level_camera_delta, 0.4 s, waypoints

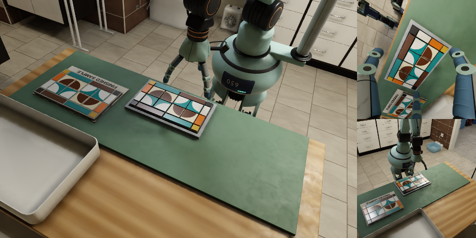R 89 516 673, 1 100 -2, -43 -1 -90, 142, tips 0 -82 146, 71 41 147, -71 41 147. Base. Camera 1516, 7 72 69, 100 -9 0

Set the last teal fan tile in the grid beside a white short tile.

done
